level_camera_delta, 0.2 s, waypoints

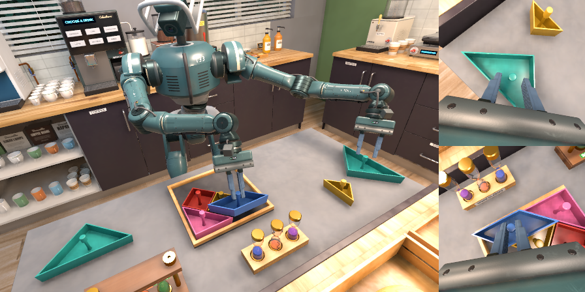R 15 477 478, 9 84 -54, -98 -1 -18, 15. L 480 496 661, -26 85 -45, -87 0 50, 40. Base. Camera 561, -4 54 84, 100 8 0

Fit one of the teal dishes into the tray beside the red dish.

R499516500500500500485 L497508496500500500500 B500500500
